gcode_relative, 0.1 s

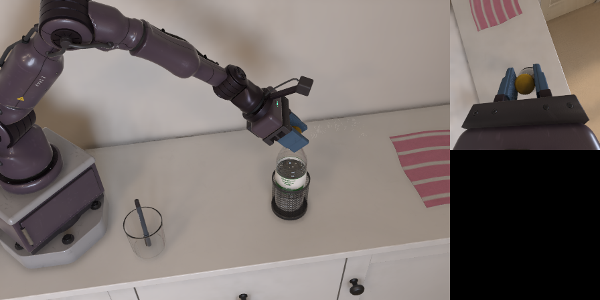R 408 350 1018, 57 40 -72, 57 -82 0, 31. Camera 740 -250 1646, -47 54 -70, 79 61 -5

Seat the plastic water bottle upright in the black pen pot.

G91 G1 X0.6 Y0.3 Z-4.4 A0.0 B0.0 C0.0 S0.0
